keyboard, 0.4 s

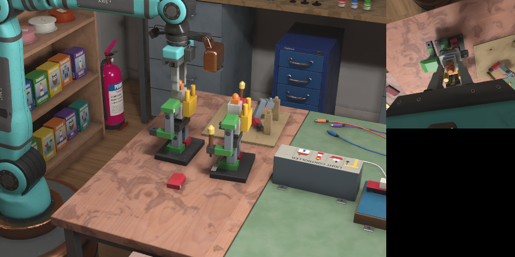R -41 713 1587, 0 100 0, 40 0 92, 34. Camera 937, 0 48 88, 100 0 0

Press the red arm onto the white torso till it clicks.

> r13
